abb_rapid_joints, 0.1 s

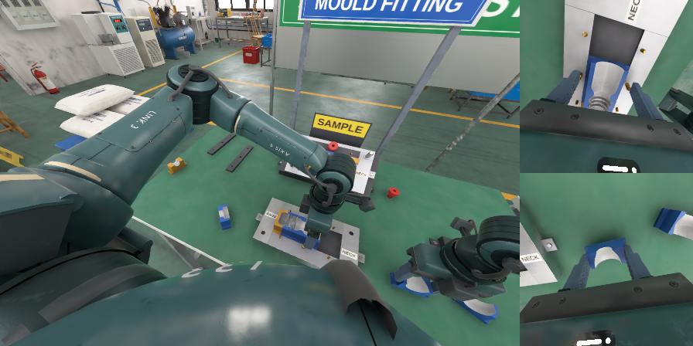R joints 100 64 -121 130 -101 71 -116, 334 -251 46, 0 0 -100, 4 -100 0, 55. L joints 95 13 -109 107 -90 71 4, 359 -10 59, -1 -1 -100, -100 -2 1, 84. Torso joints 416. Base. Head 24 46. Camera 105 29 495, 64 28 -72, 40 -91 0
T_ROB_R: MoveAbsJ [100.3,63.7,-120.6,129.7,-100.6,70.8,-115.7], vmax, fine, tool0;
T_ROB_R: g_MoveTo 55.5;
T_ROB_L: MoveAbsJ [95.4,12.9,-109.2,106.9,-89.5,70.6,4.0], vmax, fine, tool0;
T_ROB_L: g_MoveTo 84.3;
Set_torso [416.2];
Set_base [0.0,0.0,0.0];
Set_head [23.9,45.7];

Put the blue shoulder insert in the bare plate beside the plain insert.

T_ROB_R: MoveAbsJ [98.7,55.7,-116.4,129.2,-98.4,71.9,-90.6], vmax, fine, tool0;
T_ROB_R: g_MoveTo 45.0;
T_ROB_L: MoveAbsJ [97.9,21.7,-110.0,111.9,-89.5,71.8,11.3], vmax, fine, tool0;
Set_torso [417.1];
Set_base [-0.1,0.4,0.1];
